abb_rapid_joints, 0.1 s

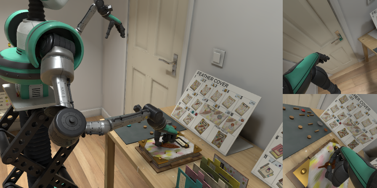R joints -23 49 16 109 54 -52 -5, 394 -410 32, -1 1 -100, 99 15 -1, 2, tips 18 34 106, 18 57 108, 7 45 63, -10 43 56, -22 41 51. L joints 59 30 -14 103 36 -112 20, 536 260 383, 0 0 -100, -100 0 0, 96, tips 15 12 123, 21 -106 124, 4 -106 125, -13 -107 122, -28 -104 102. Torso joints 321. Base. Camera -260 -1100 651, 56 74 -38, 81 -58 7
T_ROB_R: MoveAbsJ [-23.3,48.6,15.8,109.4,53.6,-51.9,-5.1], vmax, fine, tool0;
T_ROB_R: g_MoveTo 1.7;
T_ROB_R: Set_thumb [17.7,34.3,105.7];
T_ROB_R: Set_index [18.5,57.1,107.7];
T_ROB_R: Set_middle [6.8,45.0,62.6];
T_ROB_R: Set_ring [-10.3,42.8,55.6];
T_ROB_R: Set_little [-21.9,41.4,50.7];
T_ROB_L: MoveAbsJ [58.6,30.4,-13.6,102.8,35.8,-111.9,19.5], vmax, fine, tool0;
T_ROB_L: g_MoveTo 96.0;
T_ROB_L: Set_thumb [15.0,12.0,123.1];
T_ROB_L: Set_index [21.1,-105.7,124.2];
T_ROB_L: Set_middle [4.0,-106.2,125.3];
T_ROB_L: Set_ring [-12.6,-106.9,121.5];
T_ROB_L: Set_little [-28.2,-104.4,102.2];
Set_torso [320.7];
Set_base [0.0,0.0,0.0];

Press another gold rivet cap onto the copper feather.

T_ROB_R: MoveAbsJ [-23.8,48.6,16.3,110.3,53.5,-52.5,-4.6], vmax, fine, tool0;
T_ROB_R: g_MoveTo 0.0;
T_ROB_R: Set_thumb [19.6,49.6,97.9];
T_ROB_R: Set_index [22.2,41.4,97.1];
T_ROB_R: Set_middle [6.8,45.0,62.5];
T_ROB_R: Set_ring [-10.6,42.3,56.0];
T_ROB_R: Set_little [-21.0,41.7,50.8];
T_ROB_L: MoveAbsJ [58.5,30.5,-13.5,102.9,35.9,-112.0,19.5], vmax, fine, tool0;
Set_base [0.1,-0.1,0.0];
